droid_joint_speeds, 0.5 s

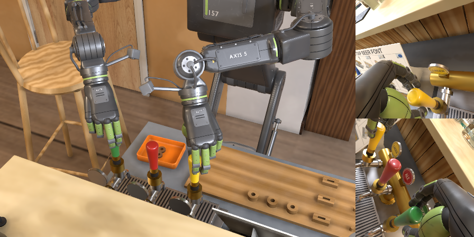R joints 94 31 -92 73 93 -54 1, 627 -109 248, 0 0 -100, 76 65 0, 34, tips 15 22 124, 23 71 126, 7 72 126, -10 41 65, -21 39 60. L joints 99 15 -101 71 64 -89 98, 626 112 247, 0 -1 -100, -76 -66 1, 34, tips 16 -23 124, 24 -71 125, 6 -71 125, -10 -40 66, -21 -39 59. Torso joints 425. Base. Camera 1284 384 985, -69 -33 -65, -42 91 -2

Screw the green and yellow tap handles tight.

[-0.11, -0.15, 0.22, -0.47, 0.52, -0.33, -1.19, 0.90, 0.000, 0.015, 0.000, 0.000, -0.019, 0.000, 0.001, -0.018, 0.000, 0.000, 0.000, 0.000, 0.000, 0.000, 0.000, -0.02, -0.32, -0.06, -0.52, 0.16, -0.33, 0.43, 0.89, -0.001, -0.010, 0.000, 0.000, 0.014, 0.000, 0.000, 0.014, 0.000, 0.000, 0.000, 0.003, 0.000, 0.000, 0.000, 0.001, 0.000, 0.000, 0.000]
